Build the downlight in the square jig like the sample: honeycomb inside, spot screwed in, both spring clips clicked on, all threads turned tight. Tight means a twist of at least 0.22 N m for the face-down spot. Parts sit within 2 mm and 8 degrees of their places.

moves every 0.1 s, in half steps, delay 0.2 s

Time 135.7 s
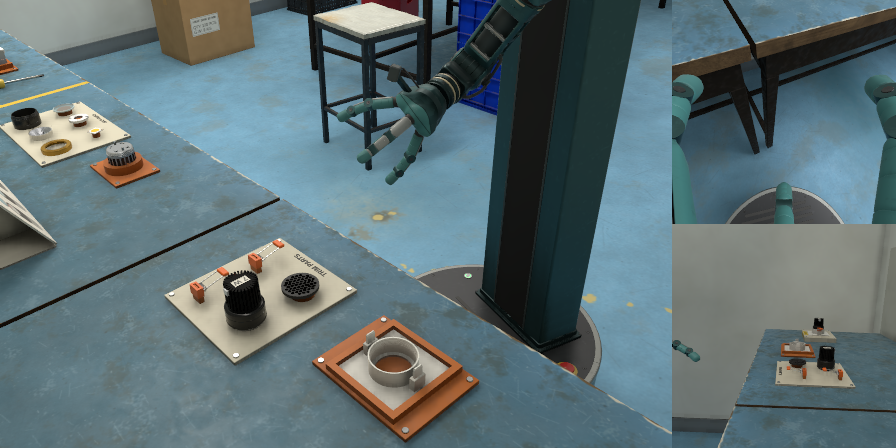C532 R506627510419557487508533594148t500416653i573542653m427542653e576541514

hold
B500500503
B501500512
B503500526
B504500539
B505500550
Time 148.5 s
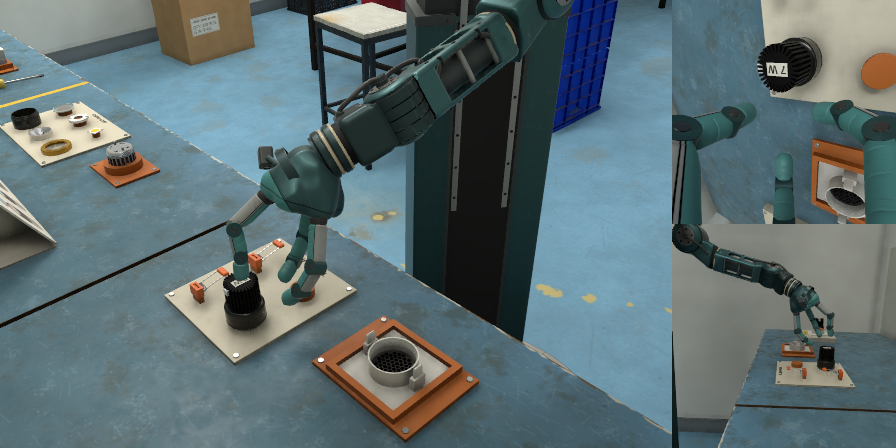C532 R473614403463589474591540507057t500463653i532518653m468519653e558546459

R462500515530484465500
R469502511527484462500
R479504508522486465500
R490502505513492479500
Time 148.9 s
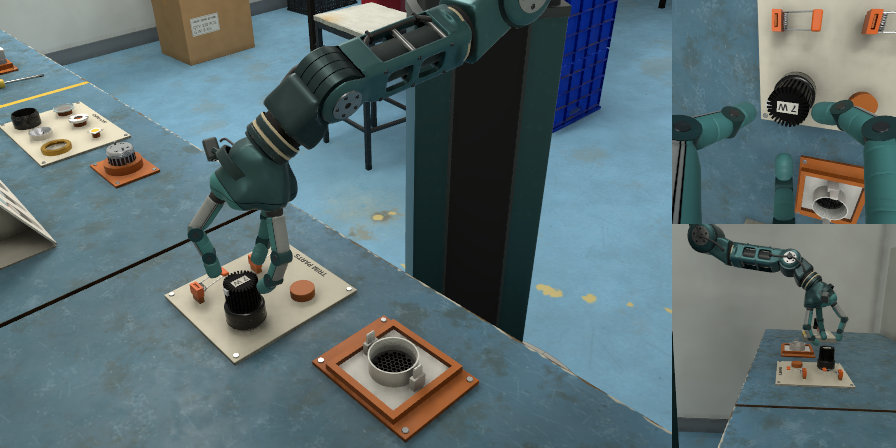C532 R464613407483598490596519522057t500463653i532518653m468519653e545545451

R499500502504496493500
hold
hold
R502518501
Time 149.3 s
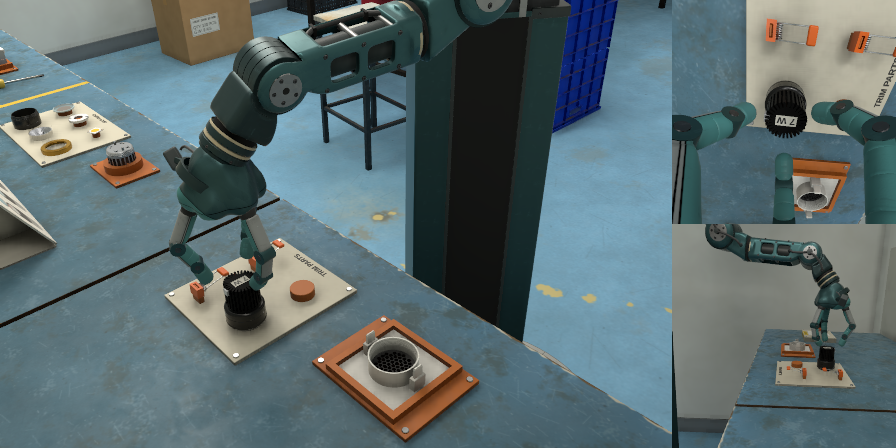C532 R462614409500600500595500530057t500463653i532518653m468519653e535542445

R500538500
R500544500
R500538500
R502530501
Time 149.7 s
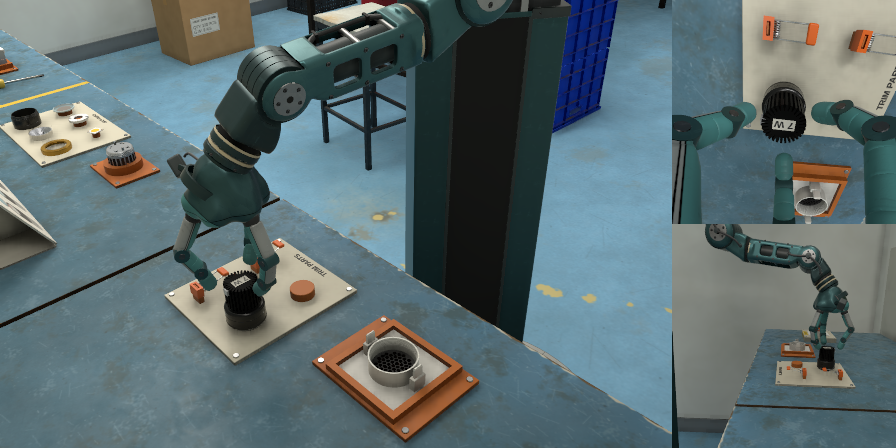C532 R462618409500600500595500530057t500463653i532518653m468519653e534542445

R502520501
R502510501
R500504500
hold
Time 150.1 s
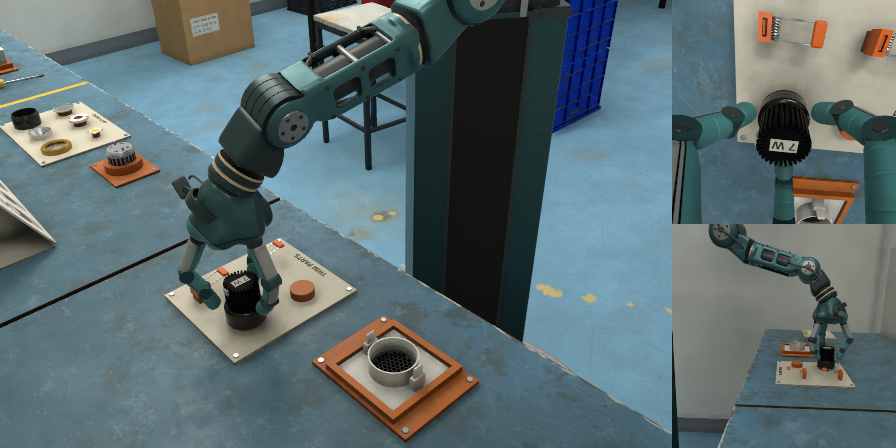C532 R462624409500600500595500530057t500463653i532518653m468519653e532541444

hold
Rt500503500i497498500m503498500
Rt500506500i495497500m505497500
hold
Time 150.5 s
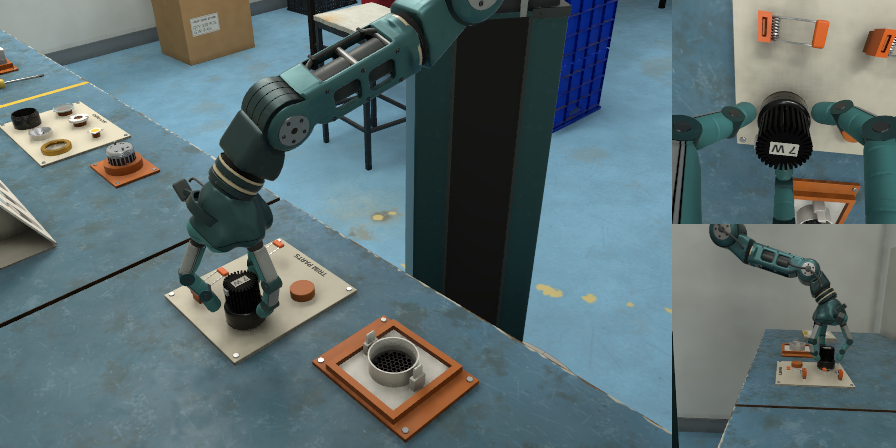C532 R462625409500600500595500530057t500463653i532518653m468518653e532541444

Rt500506500i495497500m505497500
Rt500506500i495497500m505497500
Rt500506500i495497500m505497500
Rt500500499i499500500m505497500
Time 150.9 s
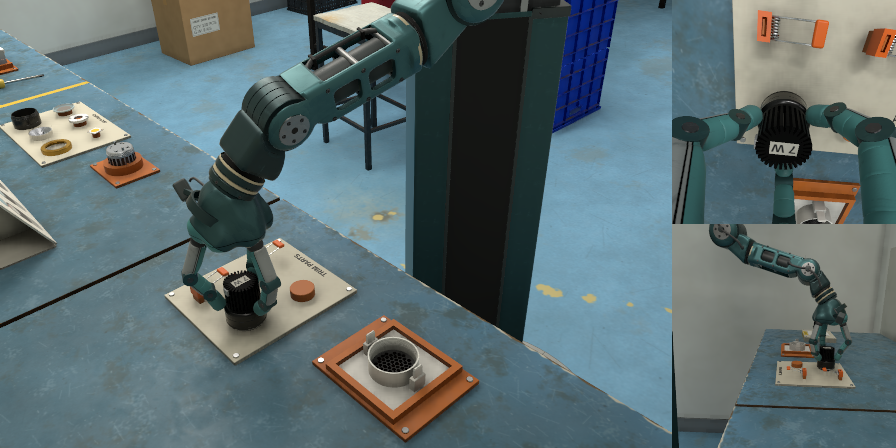C532 R462625409500600500595500530045t500470653i527515653m473515653e532541444

Rt500506498i492495497m507496497
Rt500515494i481489491m518490491
Rt500523490i472484484m525485485
R500496500t500518492i478487488m521488489
R503482499500498500500t500518493i478487489
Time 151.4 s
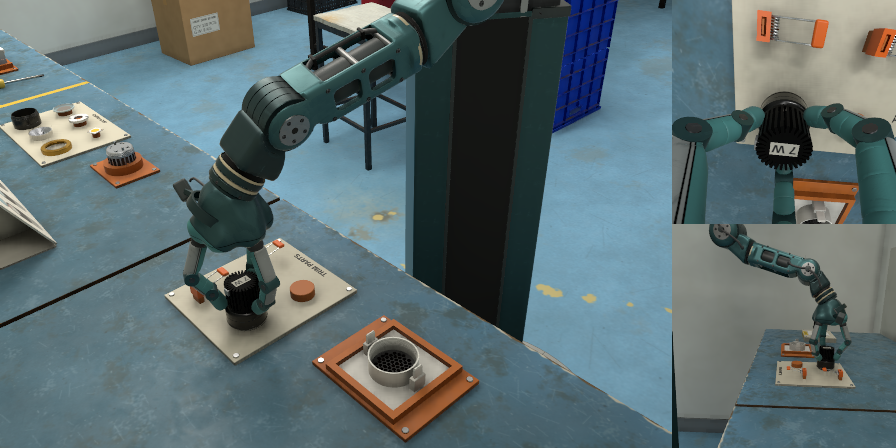C532 R463625409500600500595500530040t500472653i525514653m476514652e532541444

R508466494500494500500
R533460481500486500500
R558462468500478500500t500519492i477486488m522487488
R581468457500472500500t500521491i474485486m525486487
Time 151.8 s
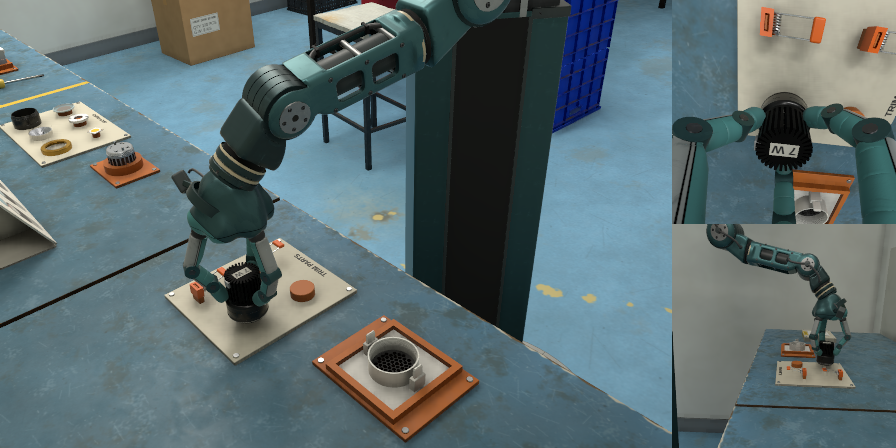C532 R464620408500600500594500533039t500472652i524514652m476514652e534542445

R592472449500472500500t500523490i472483484m527484485
R596478449500474500500t500524489i471483483m528484483
R596484449501474498500i471483483
R596490449499474497500i471483483
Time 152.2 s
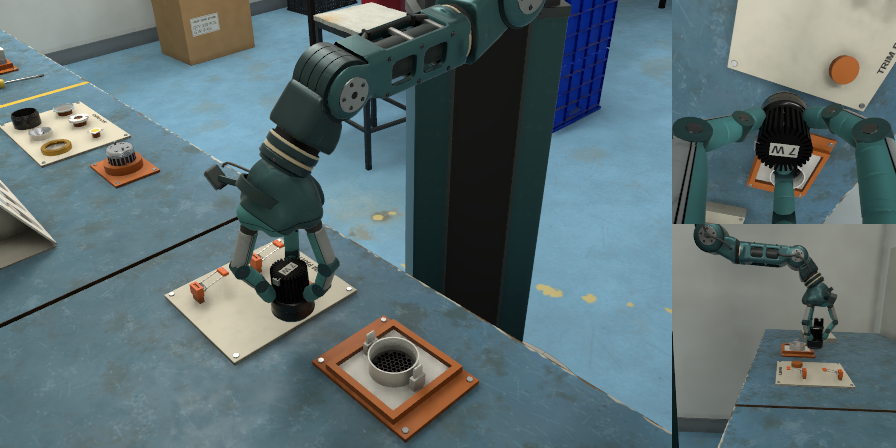C532 R484613397499600500585501553039t500472652i524514652m476514652e548545450

R591494451499474497500
R577502457498474499500
R562510465500478500500
R538520479501484498500
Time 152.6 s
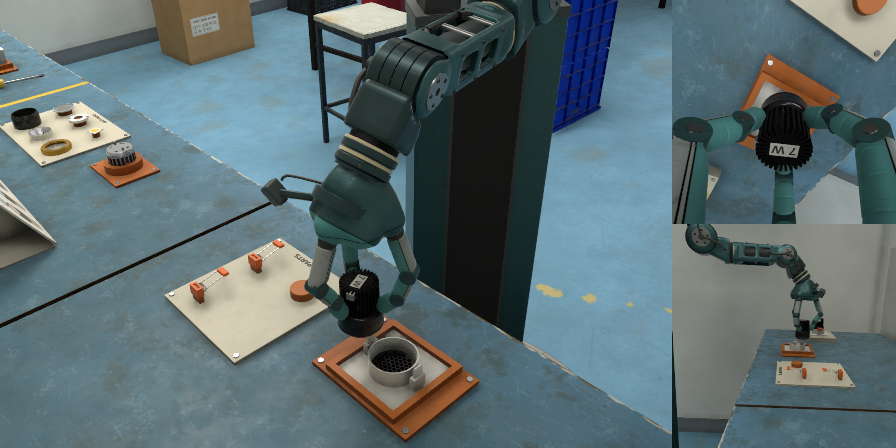C532 R501612388499600500575500567039t500473652i524514652m476514652e553545453

R516524490499490497500
R503518499
hold
hold
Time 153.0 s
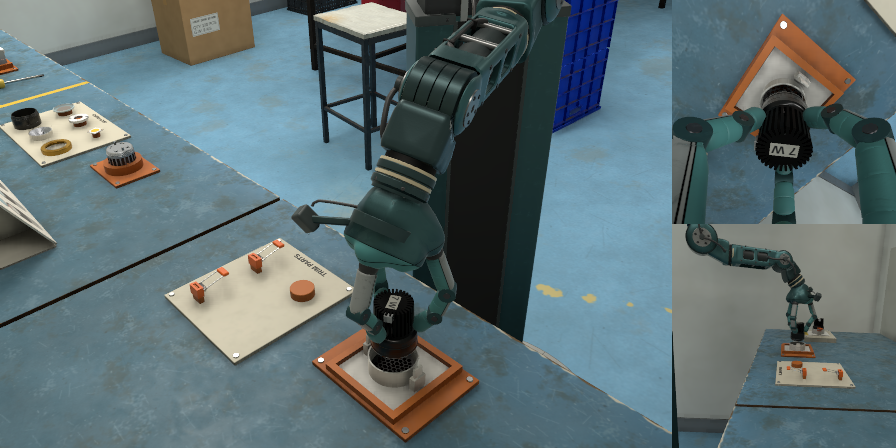C532 R509616384500600500567500574039t500473652i524514652m476514652e553545453

hold
R501512498
R499524497
R501526498
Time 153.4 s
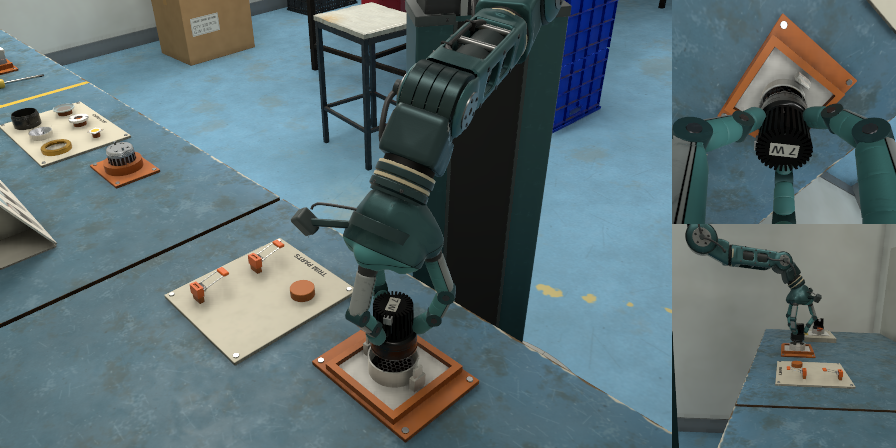C532 R508617384500600500567500574039t500473652i524514652m476514652e553545453

R500522500500504500500
R502512501500528500500
R502504501500556500500
R500502500500578500500
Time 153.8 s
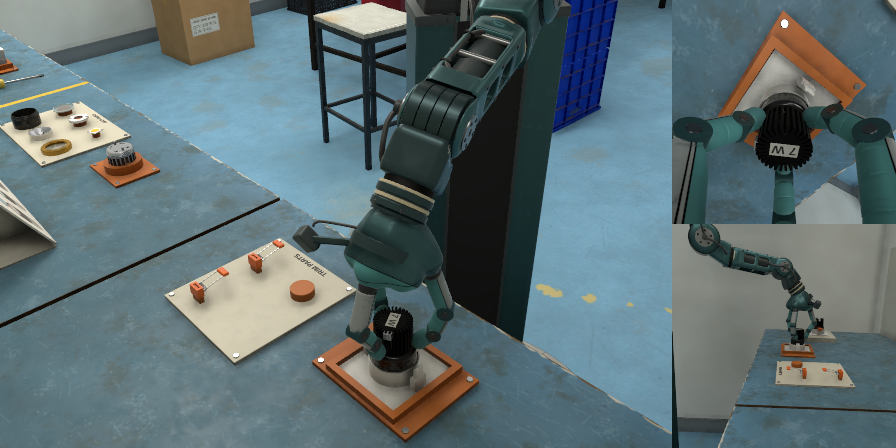C532 R508622384500600500570500572039t500473652i524514652m476514652e553545451

R500502500502590501500
R500502500502600501500
R500502500500604500500
R500502500500606500500
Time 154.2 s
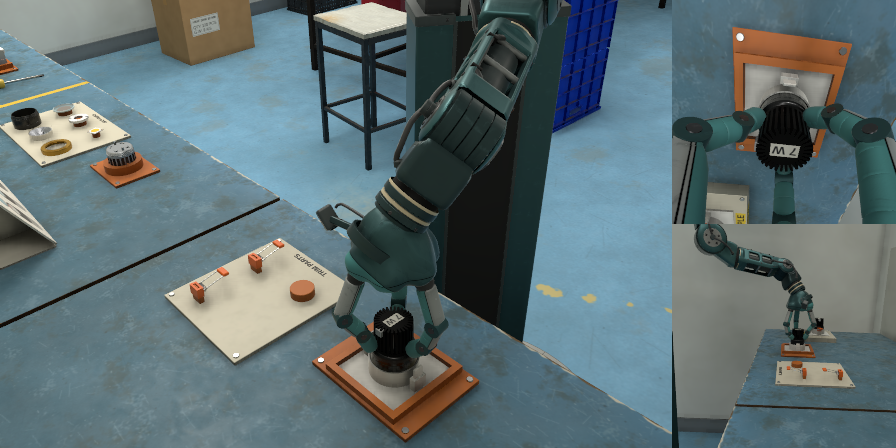C532 R508622384500600500598500522039t500473652i524514652m476514652e551545447

R500502500500606500500
R501502498501606498500
R499502497501606498500
R501502498501608498500
